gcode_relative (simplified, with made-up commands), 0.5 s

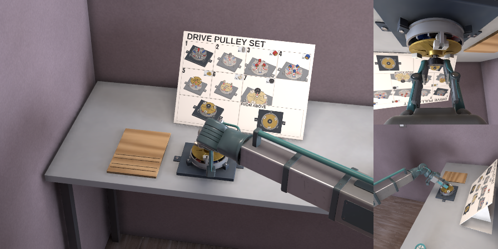R 695 -473 83, 17 -74 -65, 97 23 0, 31. Base. Camera 457 972 1185, 17 -80 -58, -98 -20 0

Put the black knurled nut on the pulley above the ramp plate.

G91 G1 X-0.2 Y0.0 Z-0.1 A-0.3 B-0.4 C-10.6 S43.9
